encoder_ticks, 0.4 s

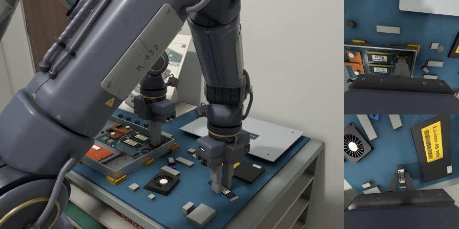R joints 4 38 2 102 -32 43 -53, 469 -231 22, 0 0 -100, 96 -27 0, 19. L joints -30 55 -10 83 -12 51 32, 507 5 38, -1 0 -100, -1 -100 0, 0. Torso joints 530. Base. Camera -31 -531 431, 69 61 -39, 66 -75 -2
2097,2484,2067,3213,1681,2535,1447,19,1706,2679,1929,2991,1910,2628,2407,0,530,0,0,2048

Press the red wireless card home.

2098,2486,2068,3210,1682,2535,1445,15,1711,2697,1929,2989,1909,2613,2407,0,529,0,0,2048
